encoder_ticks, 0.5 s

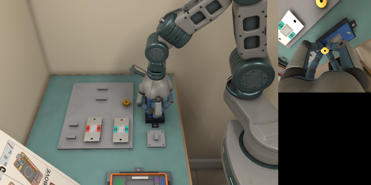R joints 75 -68 8 134 0 38 166, 376 -193 53, 0 1 -100, -99 -12 0, 20, tips 0 -19 157, 20 0 157, 0 21 158, -20 0 157. Torso joints 534. Base. Camera 429 483 761, 0 -74 -68, -100 0 -1
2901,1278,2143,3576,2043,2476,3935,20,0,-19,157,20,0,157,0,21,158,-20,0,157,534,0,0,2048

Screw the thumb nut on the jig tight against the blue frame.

2904,1277,2141,3574,2044,2481,3896,31,0,-25,157,26,0,158,0,27,158,-26,0,158,534,0,0,2048
